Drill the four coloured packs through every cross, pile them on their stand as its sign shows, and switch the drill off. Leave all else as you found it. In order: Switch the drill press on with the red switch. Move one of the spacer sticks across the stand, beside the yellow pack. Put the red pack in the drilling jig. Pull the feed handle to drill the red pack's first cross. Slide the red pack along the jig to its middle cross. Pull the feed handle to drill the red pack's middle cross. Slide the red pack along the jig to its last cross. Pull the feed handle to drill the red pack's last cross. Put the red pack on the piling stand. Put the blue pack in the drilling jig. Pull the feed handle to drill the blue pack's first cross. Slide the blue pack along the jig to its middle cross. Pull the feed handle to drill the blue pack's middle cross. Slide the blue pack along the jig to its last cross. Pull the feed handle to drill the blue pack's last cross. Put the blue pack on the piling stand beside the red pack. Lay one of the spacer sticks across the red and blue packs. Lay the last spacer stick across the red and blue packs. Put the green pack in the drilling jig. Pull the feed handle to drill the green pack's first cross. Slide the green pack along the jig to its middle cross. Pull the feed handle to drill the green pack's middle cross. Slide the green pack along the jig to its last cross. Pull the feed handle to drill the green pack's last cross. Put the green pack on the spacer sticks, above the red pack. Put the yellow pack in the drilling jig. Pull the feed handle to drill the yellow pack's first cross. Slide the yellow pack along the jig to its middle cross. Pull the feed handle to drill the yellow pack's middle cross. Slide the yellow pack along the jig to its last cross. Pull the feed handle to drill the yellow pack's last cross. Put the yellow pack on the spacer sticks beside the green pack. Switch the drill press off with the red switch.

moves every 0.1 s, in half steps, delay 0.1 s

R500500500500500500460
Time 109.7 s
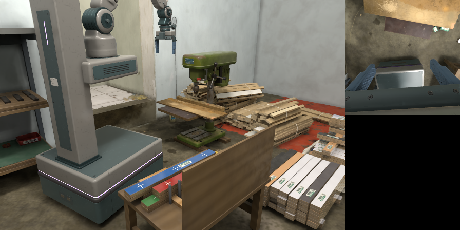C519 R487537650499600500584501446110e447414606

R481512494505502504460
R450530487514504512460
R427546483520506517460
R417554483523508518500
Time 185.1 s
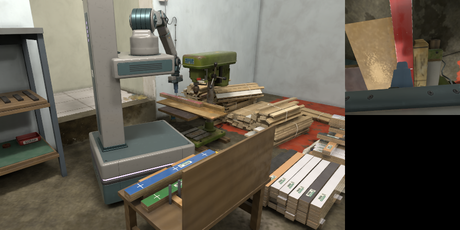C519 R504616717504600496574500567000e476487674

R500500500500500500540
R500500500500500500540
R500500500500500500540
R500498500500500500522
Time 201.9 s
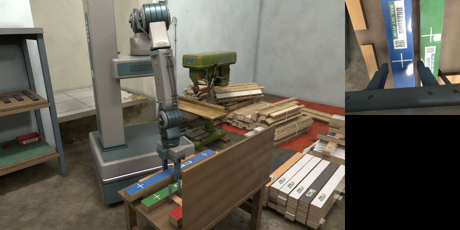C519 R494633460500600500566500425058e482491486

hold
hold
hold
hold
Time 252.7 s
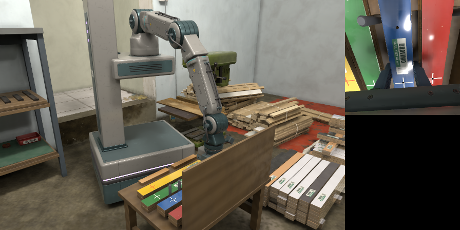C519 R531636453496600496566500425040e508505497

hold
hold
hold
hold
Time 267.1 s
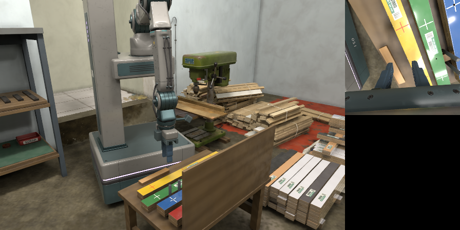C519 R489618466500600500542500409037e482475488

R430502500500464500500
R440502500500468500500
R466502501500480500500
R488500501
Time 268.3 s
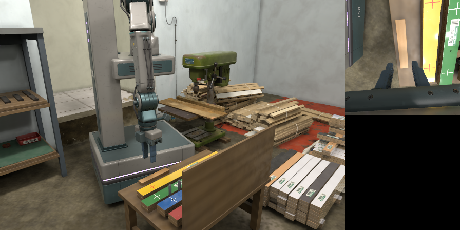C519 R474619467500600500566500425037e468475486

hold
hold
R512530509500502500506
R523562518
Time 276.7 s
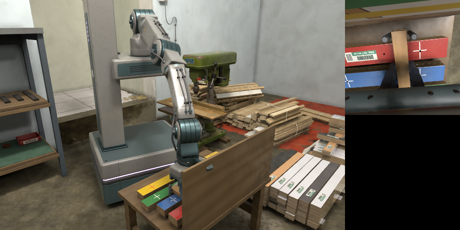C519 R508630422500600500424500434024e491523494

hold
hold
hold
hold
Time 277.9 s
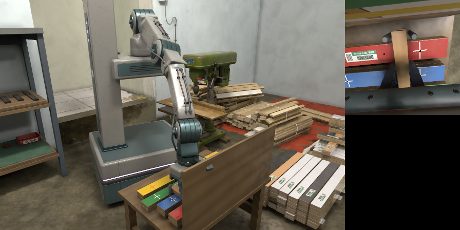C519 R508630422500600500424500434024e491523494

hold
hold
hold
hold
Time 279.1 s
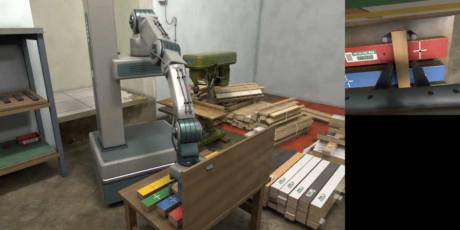C519 R508630422500600500424500434037e491523494

R500436503500496500500
R504424509500486500500
R504448522501472502500
R502474529501464502500
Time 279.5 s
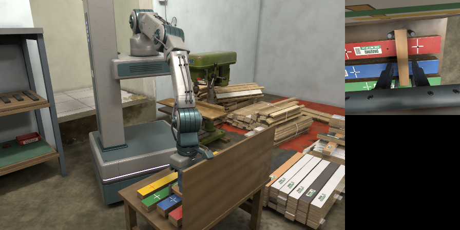C519 R508619424500600500429500429037e496503491

R504488532500462500500
R504498532500460500500
R506502531500460500500
R504504529500460500500
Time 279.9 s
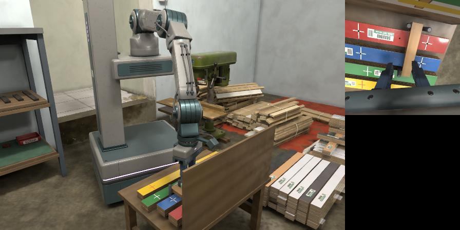C519 R509617430500600500448500414037e497496491

R504504529500460500500
R504504532501460502500
R504502532501462502500
R506502531500462500500
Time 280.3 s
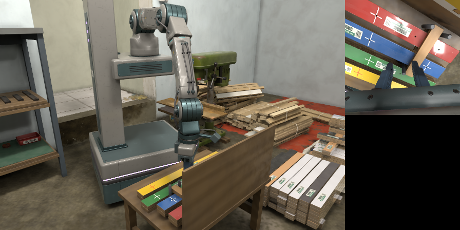C519 R510618436500600500475500403037e497492491

R504502529500462500500
R504502529500460500500
R506502531500460500500
R504504532500460500500
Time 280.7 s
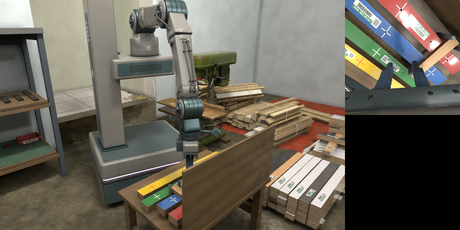C519 R511618443500600500507500400037e497487491

R504504532500462500500
R503502530500462500500
R504502532503460500500
R504504529501460502500
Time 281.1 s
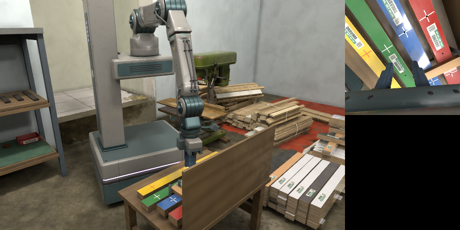C519 R512619449500600499531499405037e496484491

R504504529500462500500
R506502531500462500500
R503502530500462500500
R504502522500472500500
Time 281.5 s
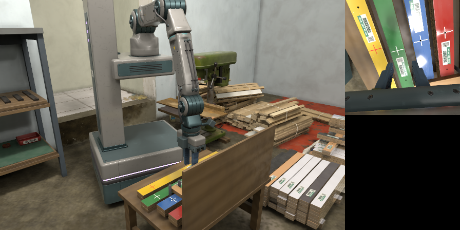C519 R513619455500600500556500417037e496482491

hold
hold
hold
hold
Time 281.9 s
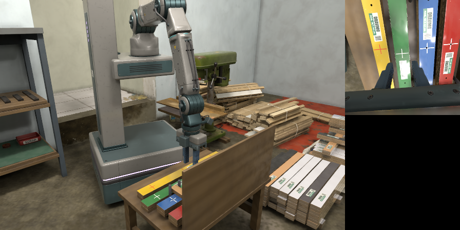C519 R513620458500600500566500425037e496482491

hold
hold
hold
hold
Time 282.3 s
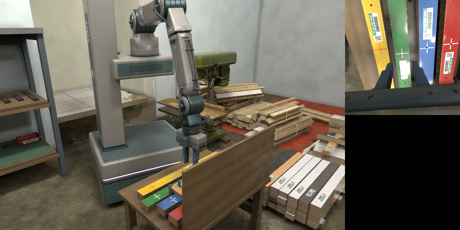C519 R513620458500600500566500425037e496482491

hold
hold
hold
hold
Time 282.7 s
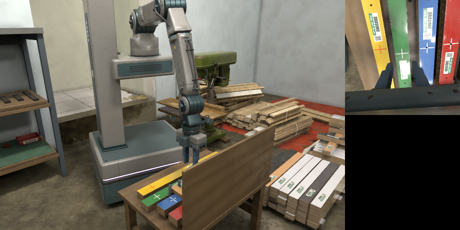C519 R513620458500600500566500425037e496482491

hold
hold
hold
hold
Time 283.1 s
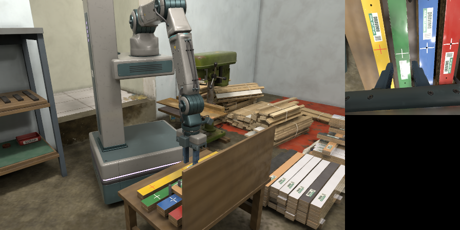C519 R513620458500600500566500425037e496482491

hold
hold
hold
hold
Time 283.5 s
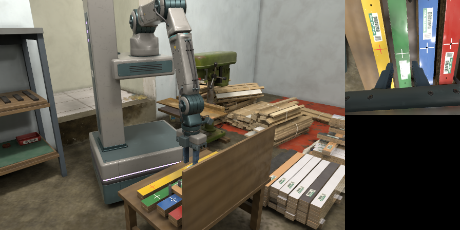C519 R513620458500600500566500425037e496482491

hold
hold
hold
hold
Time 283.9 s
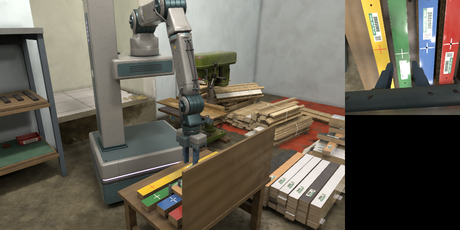C519 R513620458500600500566500425037e496482491

hold
hold
hold
hold
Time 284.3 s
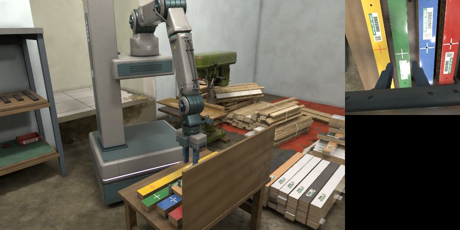C519 R513620458500600500566500425037e496482491

hold
hold
hold
hold
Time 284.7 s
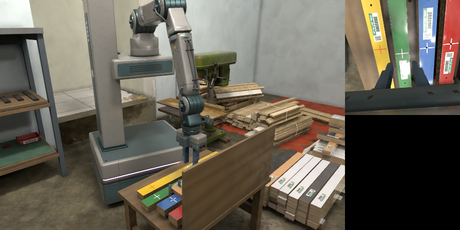C519 R513620458500600500566500425037e496482491

hold
hold
hold
hold
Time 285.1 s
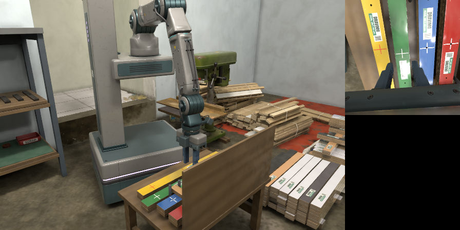C519 R513620458500600500566500425037e496482491

hold
R488528491500500500508
R480558483
R478574484
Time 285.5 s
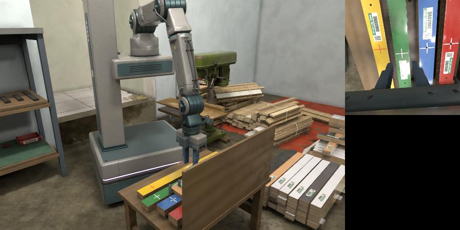C519 R513621457500600500566500425037e496483491

R486568488
R494562495
R497552500
R500530500
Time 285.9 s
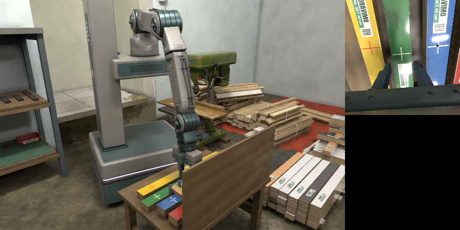C519 R509636454500600500566500425045e493498489

hold
hold
R500500500
hold
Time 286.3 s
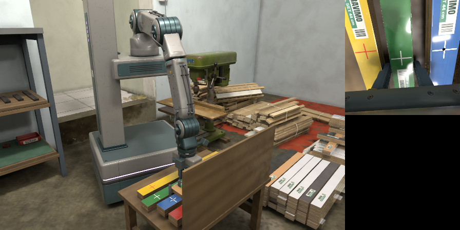C519 R509640454500600500566500424045e493502490

hold
hold
hold
hold
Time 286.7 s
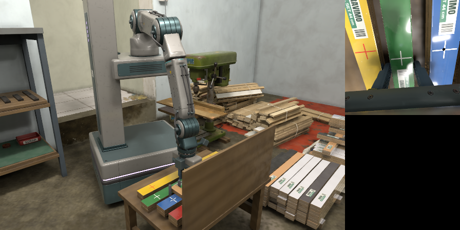C519 R509640454500600500566500424045e493503490

hold
hold
hold
hold
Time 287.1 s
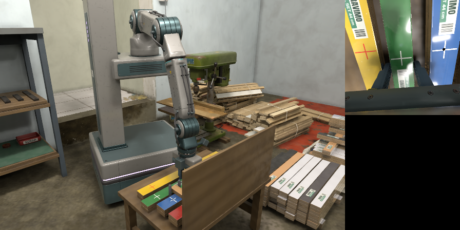C519 R509640454500600500566500424045e493502490

R500500500500500500460
R500500500500500500460
R500500500500500500460
R498500501500500500490
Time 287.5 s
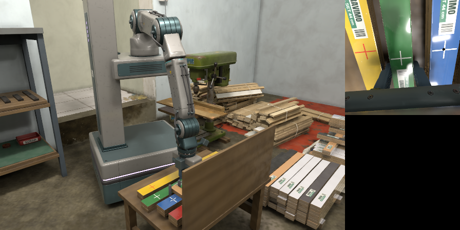C519 R509640454500600500566500424039e493503490

R497488502500500500490
R495454506500500500490
R496418515500498500500
R504402539500494500500e516390505
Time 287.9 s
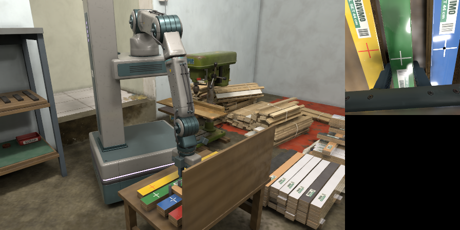C519 R509637455500600500566500424040e493499489

R515416564502488499500e530396517
R531440584502484499500e544422525
R538462597502480499500
R543472603500478500500
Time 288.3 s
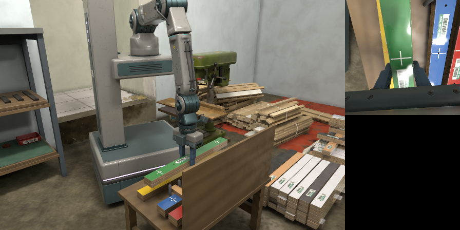C519 R511620467500600500571500429040e498479492

R543474603500478500500
R545476603503480500500
R545476603503480500500
R545474603502478499500
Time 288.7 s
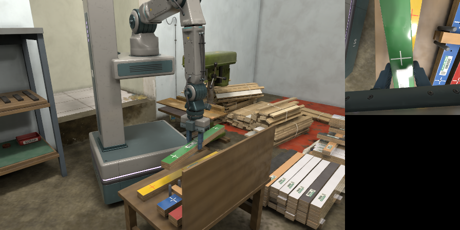C519 R521614490500600500582500443040e515468504

R541476604500478500500
R539478606500476500500
R538482607500474500500
R536484608502472499500
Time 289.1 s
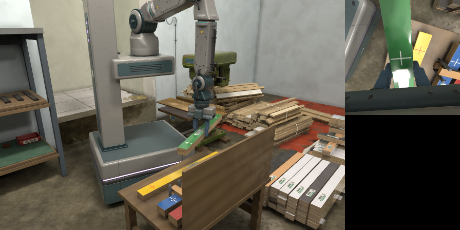C519 R529610509500600499589500455040e526464514

R533488610503472500500
R530490610503470500500
R529494611500468500500
R524496612502468499500
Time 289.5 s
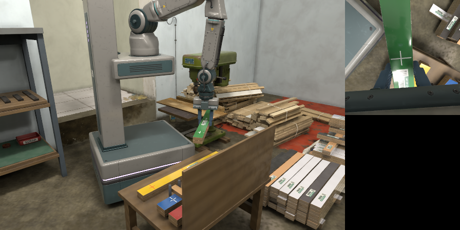C519 R536608532500600500597500474040e540462532

R521500614503466500500
R519504611503464500500
R517506612500462500500e534510612
R513508610500462500500e527512615
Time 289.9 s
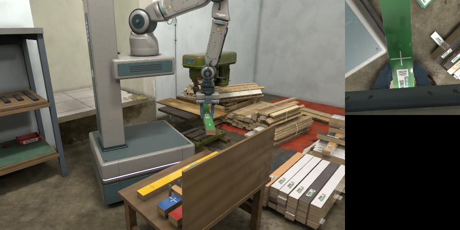C519 R540608555500600500600500499040e550463554

R510510610502460499500e518514614
R509512608502460499500e511514614
R510510610502462499500e503512613
R512510609501462502500e494512615
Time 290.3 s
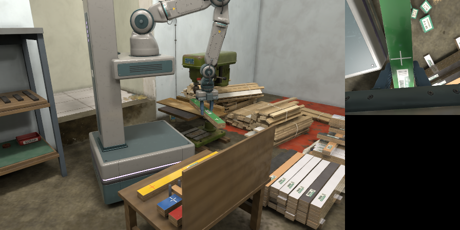C519 R543611577500600500596500527040e554465578

R513512608501462502500e487512610
R519514608500464500500e483514600
R528518607502468499500
R540522603502474499500
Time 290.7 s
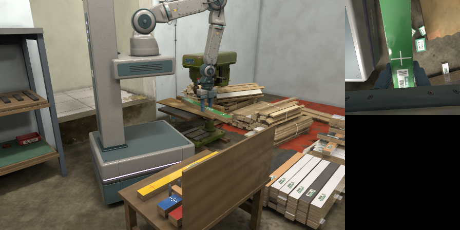C519 R546614600500600500586500551040e552468602

R552524596500480500500
R562528589500486500500
R569528581500490500500
R563526567
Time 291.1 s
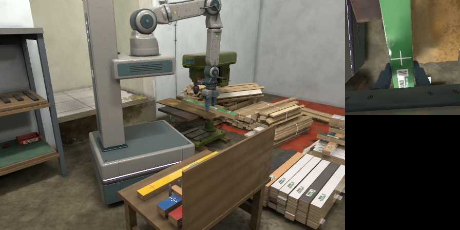C519 R556619620500600500577500564040e549474617

R553520553502496499500
R529510528
R510502510
hold
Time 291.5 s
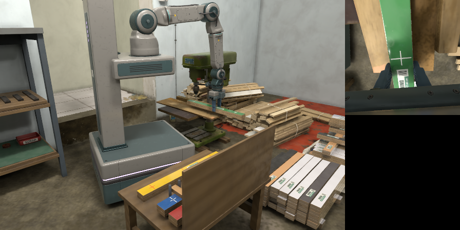C519 R566624631500600500574500567040e548481621

hold
hold
hold
hold
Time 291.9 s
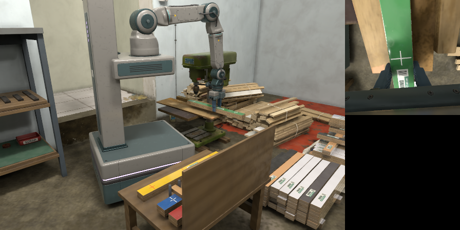C519 R567624631500600500575500567040e548481621

hold
hold
hold
hold
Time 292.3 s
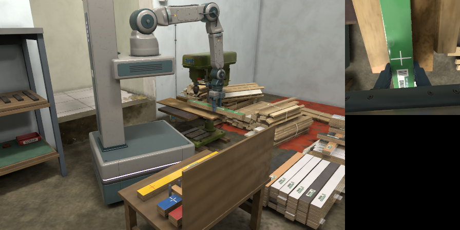C519 R567624631500600500575500567040e548481621

hold
R498504521
R499510541
R499516551
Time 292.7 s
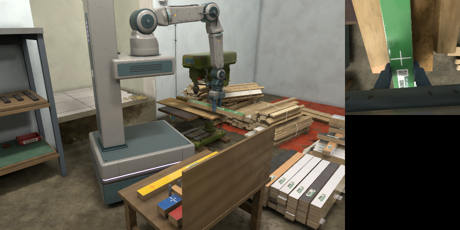C519 R567625632500600500575500567040e547481622

R501516544
R501518534
R501516522
R502510509
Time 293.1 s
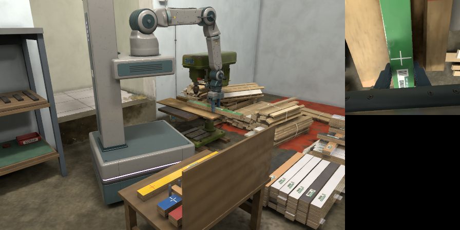C519 R567629642500600500575500567040e544487629

hold
hold
hold
hold
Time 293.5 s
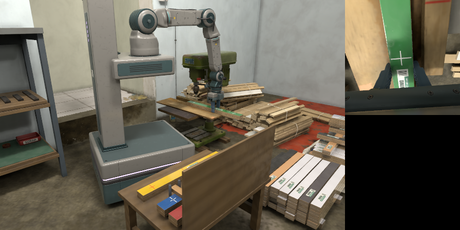C519 R567630643500600500575500567040e544487629

hold
hold
hold
hold
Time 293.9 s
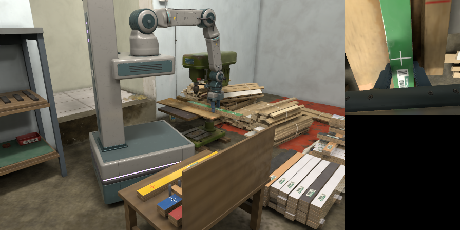C519 R567630643500600500575500567040e544487629

hold
hold
R500498500
hold
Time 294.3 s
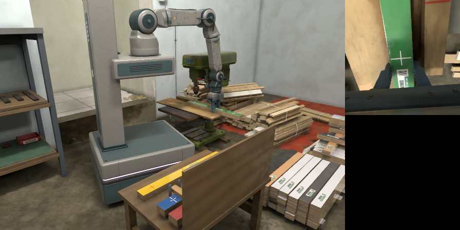C519 R567630643500600500575500567040e544487629

hold
hold
hold
R500500500500500500510
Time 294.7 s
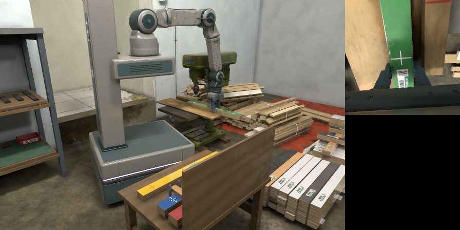C519 R567630643500600500575500567040e544487629

hold
hold
R500500500
R497498502508502501500
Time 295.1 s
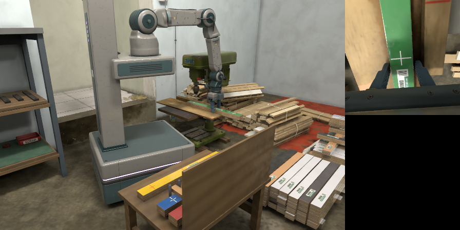C519 R567630643500600500575500567050e544487629

R492496509522504503500
R487492512535506504500
R486488515541508504500
R486484515541508504500
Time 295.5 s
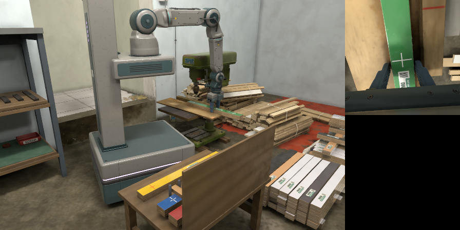C519 R565629644499599513576492564050e550487617

R486484515539508506500
R497486520531506504500
R518494527517502502500
R526498528
